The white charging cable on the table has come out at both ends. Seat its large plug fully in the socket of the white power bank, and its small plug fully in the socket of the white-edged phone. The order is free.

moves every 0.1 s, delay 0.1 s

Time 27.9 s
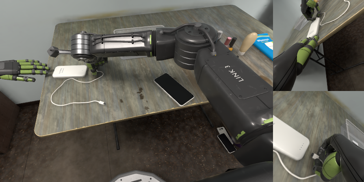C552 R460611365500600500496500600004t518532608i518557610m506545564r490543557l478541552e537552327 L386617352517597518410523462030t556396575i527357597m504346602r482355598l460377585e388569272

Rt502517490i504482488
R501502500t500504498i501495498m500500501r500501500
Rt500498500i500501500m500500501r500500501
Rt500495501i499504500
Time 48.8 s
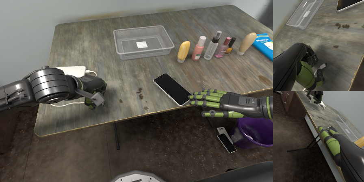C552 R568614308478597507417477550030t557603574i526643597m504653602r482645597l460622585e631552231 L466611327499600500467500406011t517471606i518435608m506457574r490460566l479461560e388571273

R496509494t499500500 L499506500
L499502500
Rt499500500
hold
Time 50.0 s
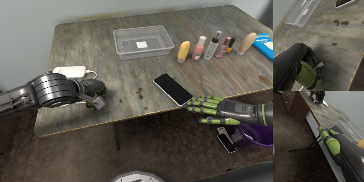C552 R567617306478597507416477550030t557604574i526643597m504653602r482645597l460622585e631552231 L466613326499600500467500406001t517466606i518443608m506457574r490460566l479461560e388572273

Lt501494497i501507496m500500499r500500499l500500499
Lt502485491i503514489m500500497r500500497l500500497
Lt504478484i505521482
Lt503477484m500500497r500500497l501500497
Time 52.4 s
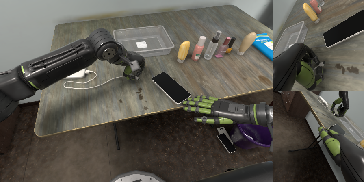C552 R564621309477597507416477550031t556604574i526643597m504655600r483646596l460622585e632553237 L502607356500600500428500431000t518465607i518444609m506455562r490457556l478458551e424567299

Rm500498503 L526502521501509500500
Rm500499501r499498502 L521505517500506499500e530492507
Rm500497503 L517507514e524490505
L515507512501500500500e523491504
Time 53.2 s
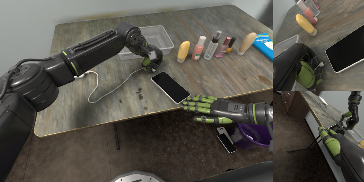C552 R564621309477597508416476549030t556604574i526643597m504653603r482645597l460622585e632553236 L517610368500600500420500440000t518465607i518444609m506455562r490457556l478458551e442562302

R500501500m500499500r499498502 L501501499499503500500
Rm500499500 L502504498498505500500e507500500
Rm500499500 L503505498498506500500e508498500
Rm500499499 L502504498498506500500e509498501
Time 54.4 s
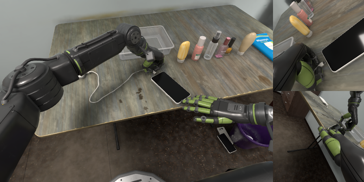C552 R564621309477597507416476550031t556604574i526643597m504656597r482646597l460622585e632553237 L518613367500600497415498448000t518465607i518444609m506455562r490457556l478458551e445562303

Rm500499503 L500499499
Rm500498503r499497504 L500499498
L500500498
L500500498
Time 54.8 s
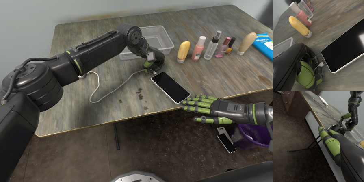C552 R564621309477597507416476550030t556604574i526643597m504655600r482645597l460622585e632553237 L518613366500600497415498448000t518465607i518444609m506455562r490457556l478458551e445562303

Rm500498503r499496504
Rr499496504
Rm500498503
Rm500498502r499498502
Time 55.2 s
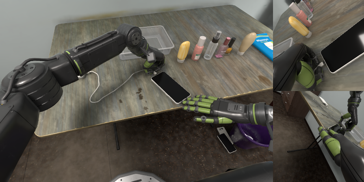C552 R564621309477597508416476549030t556604574i526643597m504654602r482645598l460622585e632553237 L519613366500600497415498448000t518465607i518444609m506455562r490457556l478458551e445562303

Rm500498502r499497502
L499499500
Rm500498502 L498499502
Rr499496504
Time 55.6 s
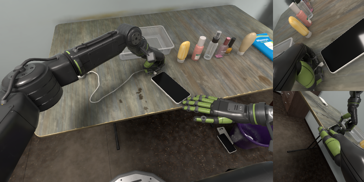C552 R564621309477597508416476549030t556604574i526643597m504654601r482645597l460622585e632553237 L519613366500600497415498448000t518465607i518444609m506455562r490457556l478458551e445562303

hold
L500499499
Rm500497503 L500499498
L500500498
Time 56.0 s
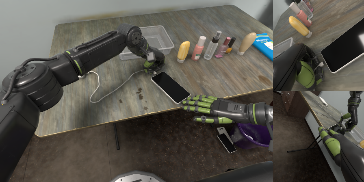C552 R564621309477597508416476549030t556604574i526643597m504654601r482644597l460622585e632553237 L519613366500600497415498448000t518465607i518444609m506455562r490457556l478458551e445562303

Rr500497504 L501500498
R500501500 L501500497500499500500
R499501501r500497505 L502499496500498500500
Rr499498503 L502499496500497500500
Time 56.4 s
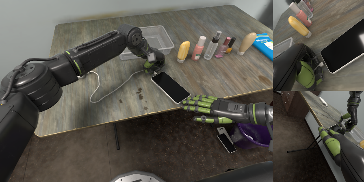C552 R564621310477597508417476549030t556604574i526643597m505653601r483644598l460622585e632553237 L519613365500600497416498447000t518465607i518444609m506455562r490457556l478458551e444562303

R498501501m499497503 L503500496
Rm498497504 L503500496500499500500
R499502501 Lt503476483i506524479
Rm498498502
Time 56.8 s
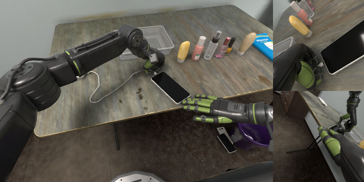C552 R563621310476597509417475549029t556604574i526643597m505652603r483642601l460622585e632553237 L519613365499600497417498444000t517465607i518444610m506455562r490457556l478458551e444562303

Rr499500499
Rm498499501r498501499
Rm498498502r498501498 L502500496499500499500
Rm497498502r498501498 L502500496499499499500
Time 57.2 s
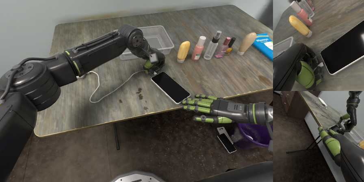C552 R563621310476597509417475549029t556604574i526643597m505653603r483643600l460622585e632553237 L519613365500600497417498444000t517465607i518444610m506455562r490457556l478458551e444562303

R498501502m497499502r498501497 L503500495500498500500
R498501503m497498502 L505500493500497500500
R498502503m497499501r498502496 L506500491
R497502504r498502495 L506501490499498499500
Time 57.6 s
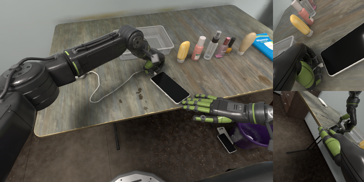C552 R563621310475596509417474549029t556604574i526643597m506652603r483642601l460622585e632553237 L519613365500600497420498441000t515464607i518444610m506455562r490457556l478458551e443562303

R496502505m495500500r498503494 L507501490499497500500
Rr497504493 L508501490499498500500
Rr496505492
Rm493501499r496506492
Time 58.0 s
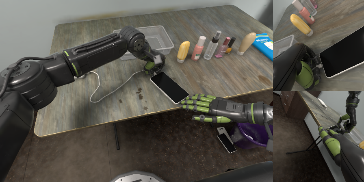C552 R562621311475596509417473548029t556604574i526643597m507652604r484642598l460622585e632553238 L519613364500600497422498437000t511464606i519444610m506455562r490457556l478458551e442561303

Rm492501499r495507491
Rm491502498r496503497
R499502504r501500501
Rm490502497r502499503
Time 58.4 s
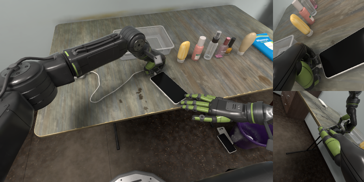C552 R562621311475596509416474548029t556604574i526643597m509652604r480648591l460622585e632553238 L520613364500600497422498438000t511464606i519444610m506455562r490457556l478458551e442561303

Rr503499503 L506501492500500499500
R500503504m489502497r501498504 L506501492500499499500
R500504505m488503497r501497504 L506502492499498500500
Rm487502498r500498503 L506502492499497500500
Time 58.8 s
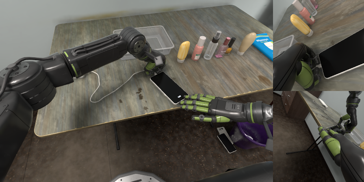C552 R562621311475596509416473547029t556604574i526643597m510653603r482648594l460622585e632554239 L520613363500600498424498435000t511464606i519444610m506455562r490457556l478458551e442561303

R499503505m487502497r500497504 L507502491499498500500
Rm486501498r500497504 L507502492499499499500
Rm485503496r500496504 L507502492
R500503505r500496504
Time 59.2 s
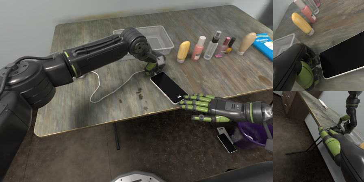C552 R562621311474596510416472547029t556604574i526643597m510652604r482647595l460622585e632554239 L520613363500600498426498433000t511464606i518444610m506455562r490457556l478458551e441561303

Rm484504495r500496505
Rm483504494
Rr500496505
R501503504m482504493 L507502492499502500500
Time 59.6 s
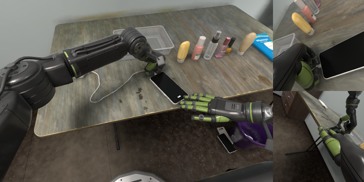C552 R562621311474596510416472547029t556604574i526643597m510651605r482647596l460622585e632554239 L520613363500600498426498433000t511464606i518444610m506455562r490457556l478458551e441561303

R502502502m481504492r500495506 L505501494499504500500
R504502500m481505491r500495505 L504501496499506499500
R505501498m480505491 L502501499500506499500
R505499497m480504491 L501500501500506500500
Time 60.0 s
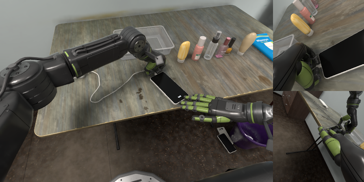C552 R563621310475597509416474547029t556604574i526643597m503652604r481647595l460622585e632553238 L520613363500600497422498437000t511464606i519444610m506455562r490457556l478458551e442561303

R506495496m484504491r502493507 L499500503500506500500
R504492496m487503491r501497503e499499489 L498500503500506500500
R502493497m497500496r501502499 L497500502i505524480
Rm509501499r502504497
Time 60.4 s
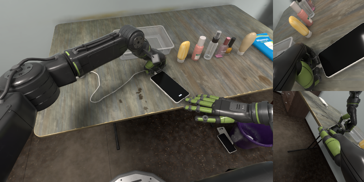C552 R565619309477597507416477549030t556604574i526643597m489654599r480642600l460622585e631553235 L520612364500600497418498443000t512464606i519444610m506455562r490457556l478458551e443562303

Rm513499503
Rm512500502
Rm507499502
hold
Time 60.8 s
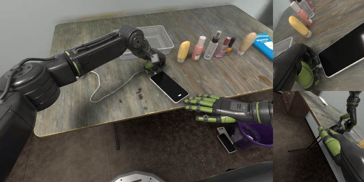C552 R565619309478597507416477550030t556604574i526643597m503653602r482645598l460622585e631553235 L519612364500600497418498443000t512464606i519444610m506455562r490457556l478458551e443562303

hold
R498498500
hold
hold
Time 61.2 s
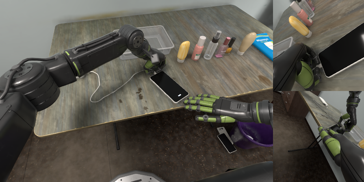C552 R564618309478597507416477550030t556604574i526643597m504653602r482645598l460622585e631553235 L519612364500600497418498443000t512464606i519444610m506455562r490457556l478458551e443562303

hold
Lt504487493i502514491
Lt499500500i500501500
L499500500t500502500i500498500
Lt500505501i500496500
Lt501511500i499488499m500501503r500501502l500501501
Lt503514500i498486498m500501506r500503503l501502505
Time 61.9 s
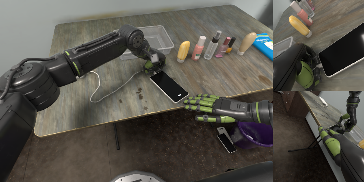C552 R564619309478597506416478550030t556604574i526643597m504653602r482645598l460622585e631553235 L519613364500600497418498443004t512467606i519441610m506455562r490457556l478458551e443562303

Lt504507499i498490498r500501505l500501504
Lt504502500i499497499m500500506r500501503l501502504
Lm500500506r500499505l500501504
Lm500500505r500501505l501501504
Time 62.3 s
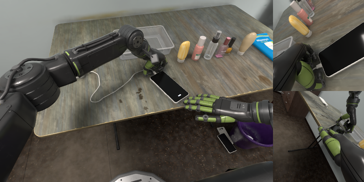C552 R564619309478597506416478550030t556604574i526643597m504653602r482645598l460622585e631553235 L519613364500600497418498443018t516476606i517430608m506456569r490459560l478461555e443562303

L499498500m500500504r500501505
Lt500499500
Ll500500501
hold
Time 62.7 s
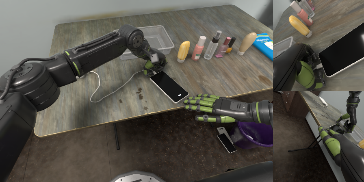C552 R564619309478597506416478550030t556604574i526643597m504653602r482645598l460622585e631553235 L519612365500600497418498443017t517475606i517431608m506456574r490460566l479461559e443562302

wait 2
R502492499 L499489499t499511504i498488504e499490501
R505484499 L498480499t499516512i498480516
R508480499 L496476499t499523517i498477517
R509479501 L493478498500498501500t500519513
